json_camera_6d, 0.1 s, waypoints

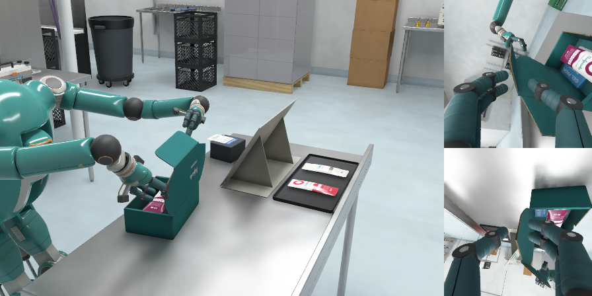R -178 127 1270, 41 53 74, -88 1 48, 30, tips 0 -24 145, 12 23 146, -12 23 147. L -119 -58 1583, -15 46 -87, -24 84 48, 30, tips 0 24 145, 12 -23 146, -12 -23 147. Base. Camera 797, 1 -93 -37
{"right": {"position": [-0.178, 0.127, 1.270], "rotation": [-0.248, 0.851, -0.463, -0.876, 0.007, 0.482], "gripper": 0.030, "thumb": [0.000, -0.024, 0.145], "index": [0.012, 0.023, 0.146], "middle": [-0.012, 0.023, 0.147]}, "left": {"position": [-0.119, -0.058, 1.583], "rotation": [-0.958, -0.286, 0.015, -0.244, 0.840, 0.484], "gripper": 0.030, "thumb": [0.000, 0.024, 0.145], "index": [0.012, -0.023, 0.146], "middle": [-0.012, -0.023, 0.147]}, "base": [0.000, 0.000, 0.000]}

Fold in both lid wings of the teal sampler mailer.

{"right": {"position": [-0.178, 0.127, 1.270], "rotation": [-0.248, 0.851, -0.463, -0.876, 0.007, 0.482], "gripper": 0.029, "thumb": [0.000, -0.024, 0.145], "index": [0.012, 0.023, 0.146], "middle": [-0.012, 0.023, 0.146]}, "left": {"position": [-0.113, -0.068, 1.607], "rotation": [-0.974, -0.042, 0.221, 0.096, 0.810, 0.579], "gripper": 0.030, "thumb": [0.000, 0.024, 0.145], "index": [0.012, -0.023, 0.146], "middle": [-0.012, -0.024, 0.146]}, "base": [0.000, 0.000, 0.000]}
